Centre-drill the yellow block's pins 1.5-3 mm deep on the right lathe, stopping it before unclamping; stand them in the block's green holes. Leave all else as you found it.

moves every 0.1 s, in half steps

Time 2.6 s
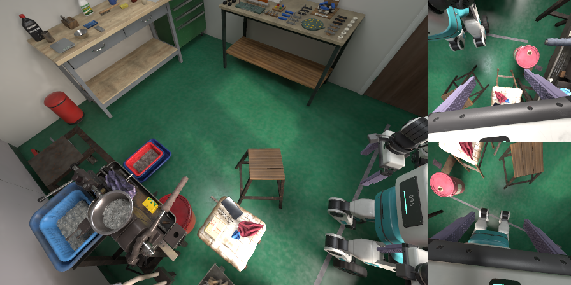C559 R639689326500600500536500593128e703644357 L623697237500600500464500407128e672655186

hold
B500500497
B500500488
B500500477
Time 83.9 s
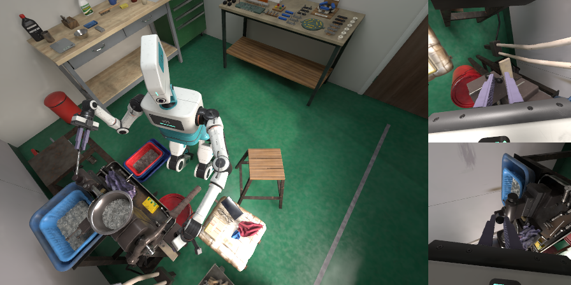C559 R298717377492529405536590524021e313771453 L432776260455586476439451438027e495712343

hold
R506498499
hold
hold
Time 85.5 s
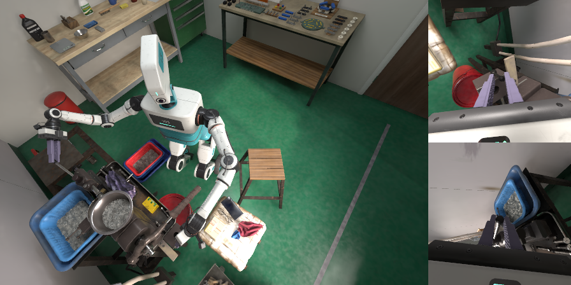C559 R268717358509543410504590543021e296746450 L435776264454585474440449439026e506711346

R462496404494484527500 L522520525
R478496398490482525500 L519522522
R489498396488482525500 L516520518
R504496394484482523500 L510516514
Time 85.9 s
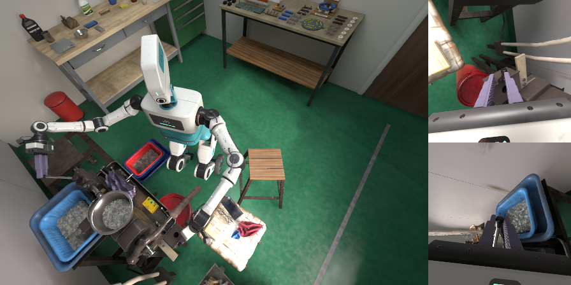C559 R262717334515541410478590537021e296737433 L440781270454585475440449438025e513712348

R518496396481484521500 L506510509502500501515
R533496399478484519500 L504506505
R544496404477482516500 L502506504501500498500
R548496419480484511500
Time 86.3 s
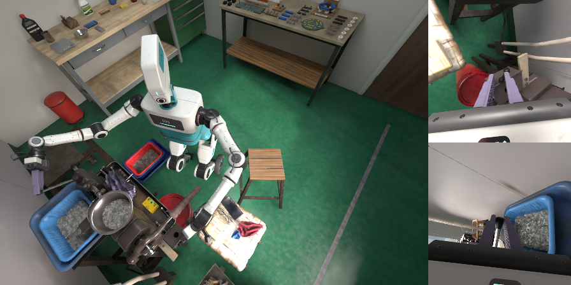C559 R269717313525530408462590519021e302733419 L441782271454585475440449438034e514712349

R542496439483490508519
R522498464488496504500
R504498483
hold
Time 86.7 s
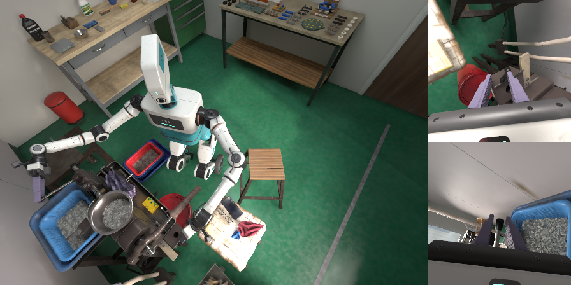C559 R274717305529523407458590510040e305733414 L441782271454585475440450438040e514712349

hold
hold
hold
hold
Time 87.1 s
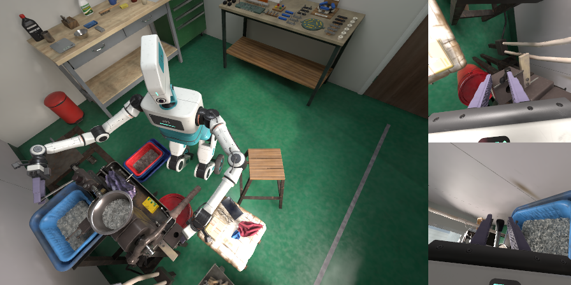C559 R275717304528523407458590510040e305733414 L441782271454585475440450438040e514712349

hold
R497498512 L503488502497506501500
R494494527 L509474504493514500500
R490486544501502498500 L518458510488522499500
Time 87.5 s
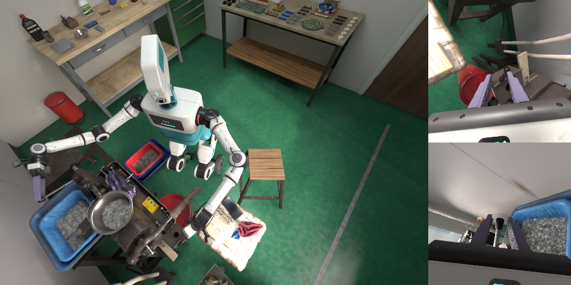C559 R274716307528523407458590510040e304734416 L442780271453585475437448442040e515711349

R493478553502504497500 L521446515486528500530
R512466554503512492500 L524438519486532500500
R535456548505520486480 L524434521484532499500
R557460537507524483500 L525430524484530499500
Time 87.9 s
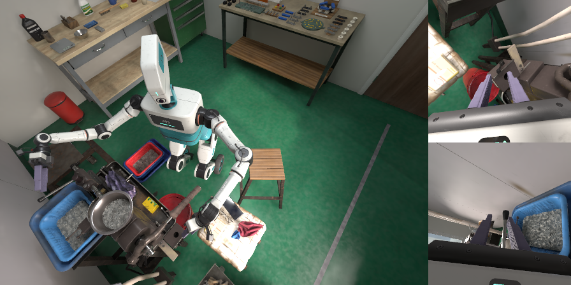C559 R276711317522524406463592515040e302742425 L446768274449582477427444462040e523709354

R570472526505526482500 L526428530486532500500
R581494509505526482500 L525426534486532500500e531478526
R590512496505526482500 L527424535486530500500
R594520489505526482500 L527424535486532500500
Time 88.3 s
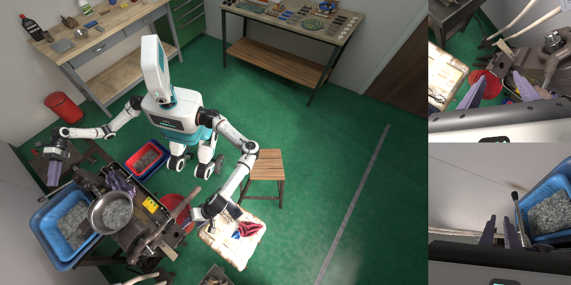C559 R294707321503527404482595526020e304750428 L453749282443580480420441491070e530705360

R596524488505524482500 L527426535486532500500
R596526488505524482500 L526426537486532500500
R594526489505526482500 L523428540485530497500
R594526489505526482500 L515440549485530497500
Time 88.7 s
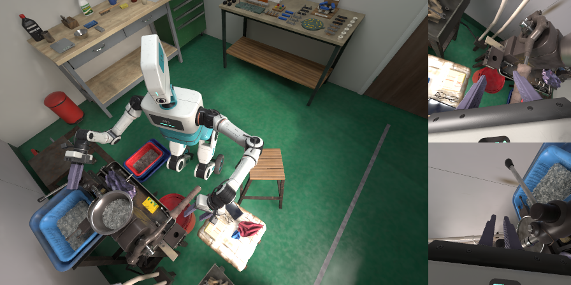C559 R313712319490531405499595531020e312756421 L458735290440578484420441515070e535702364

R594526489505526482500 L502456562486532500485
R592528490506524485500 L488478571487530501500
R588532488506524485494 L476498574488528499500
R576544484505520486500 L466518550488522499500
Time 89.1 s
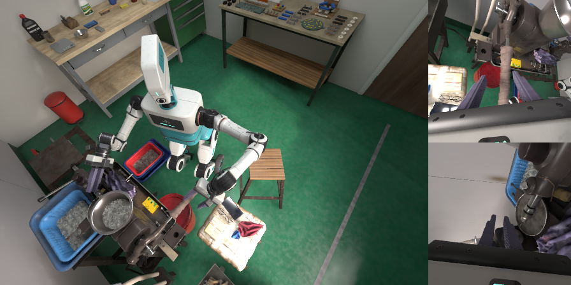C559 R336720317475538411520592533020e326758407 L457727306437577490427446542058e540703369

R563556478504514491500e547518481 L464536521493518500500
R546570471502508494500e532528503 L463542504494516501500
R531574468e521534515 L465540498493514500500
R514556473500500500500e510524514 L472532498496512499500
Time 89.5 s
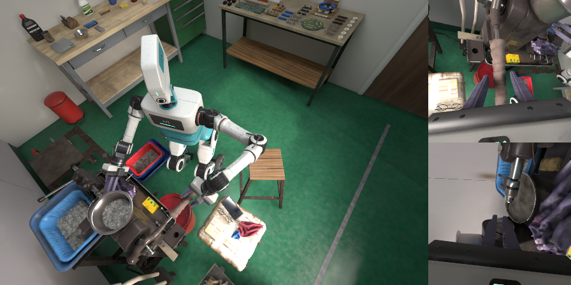C559 R347734311470540414527591533014e334763406 L449735308436577493433449554055e539705368

R499530480 L481520499497508501500
R494514484 L491510499
R492508487
R494504491
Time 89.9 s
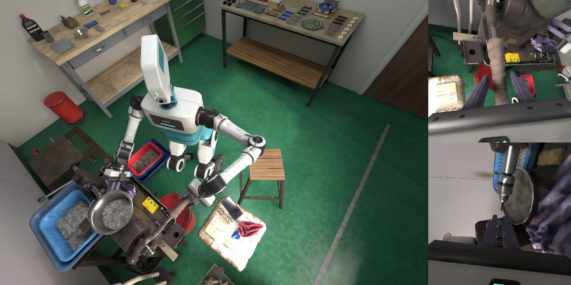C559 R347739307470540414526591533014e334765407 L446738308436577494435450557055e538706366

R496502495
hold
R498502499
R498500499500500500486 L500500500500500500460
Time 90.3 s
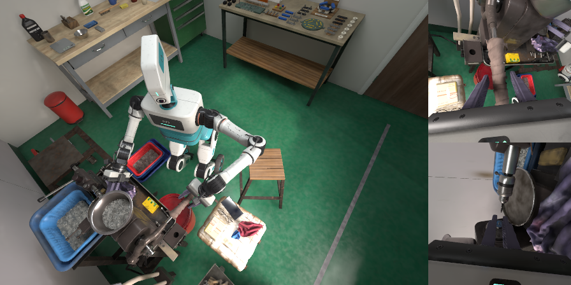C559 R346739306470540413526591533014e334765407 L446738308436577494435450557055e538706366

L500500500500500500460
L500500500500500500460
R500500500 L500500500500500500460
L500500500500500500490
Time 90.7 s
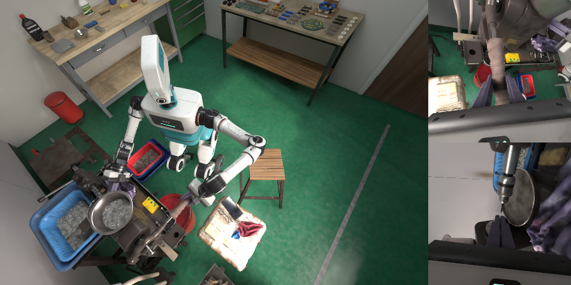C559 R346739306470540413526591533001e334765407 L446738308436577494435450557030e538706366

L500500500500500500490
L500500500500500500490
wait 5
L490500508500494500500
L479500517500490500500
L465500527503484499500e504492505
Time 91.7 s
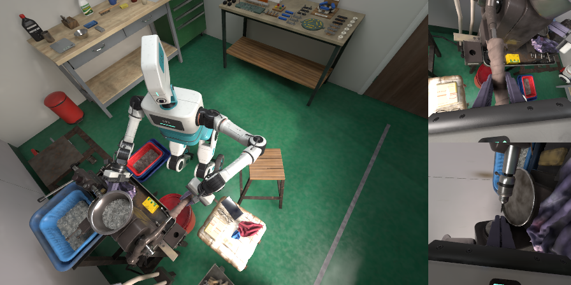C559 R346739306470540414526591533001e334765407 L446738309436576492434451557030e538706367

L455500534503480499500e501488503
L455500530502482501500e499488502
L458500527502484501500
L464500521503486499500
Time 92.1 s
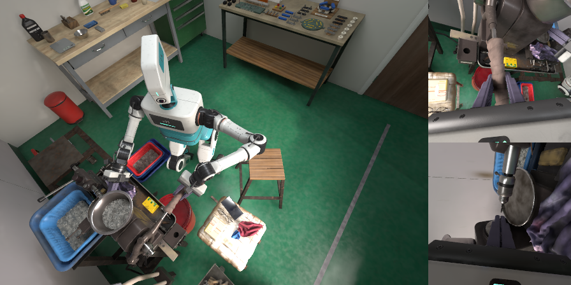C559 R346739306470540413526591533001e334765407 L435738316438576483426451546030e538704368

L472500517503490499500
R498500503 L484500509503494499500
R495500504
R493500507
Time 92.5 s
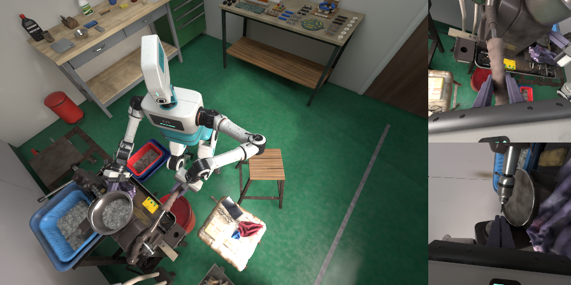C559 R346739306470540413526591533001e334765408 L432738318439577480424451543030e537703367

R490500508
R493500507
R494500505
hold
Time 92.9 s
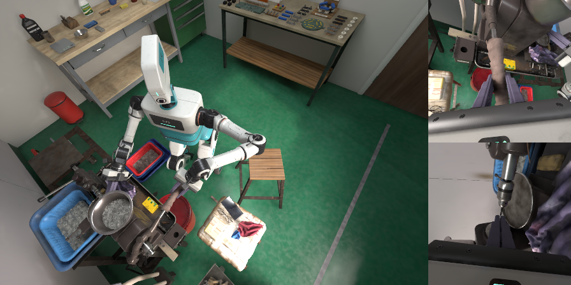C559 R344739308470540413526591533001e333765409 L432738318439577480424451543030e537703367

hold
hold
R499500502502506501500
R499498504505512503500
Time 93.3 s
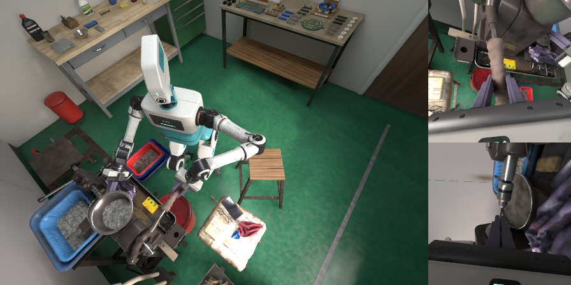C559 R344739308467541415527591533001e334765408 L432738318439577480424451543030e537703367

R501498506504516505500
R501498506504518505500
R501498506507520507500
R501498506507522507500
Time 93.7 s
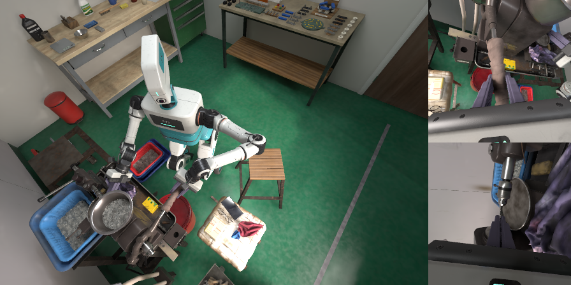C559 R344738309452542423527591533001e339762402 L432738318439577480424451543030e537703367

R501498506506524509500e523474470
R502496508508522510500
R508494513507512507500
R514492519505502506500
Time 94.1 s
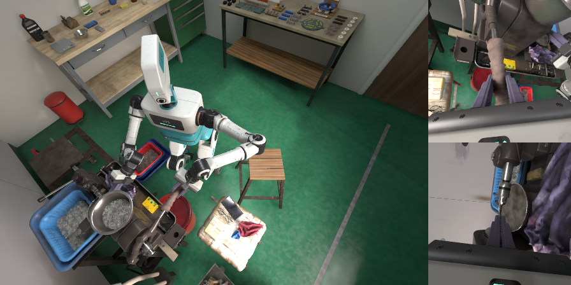C559 R346737312440542432525591534001e344758397 L432738318439577480424451543030e537703367

R518494520509490511500
R524496519513482516500
R528500516518480520500
R528500516519478522500
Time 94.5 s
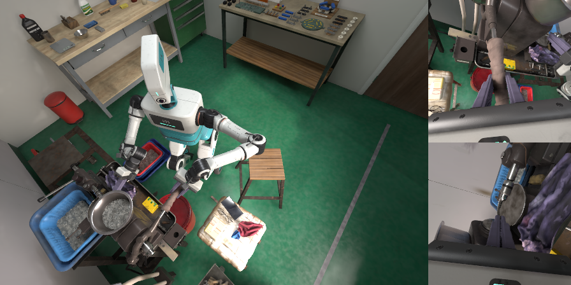C559 R352737316444542429507588546001e342757397 L432738318439577480424451543030e537703367

R528500516519478522500
R528500516519478522500e486486495
R529502515520478521500
R531506511520478521500
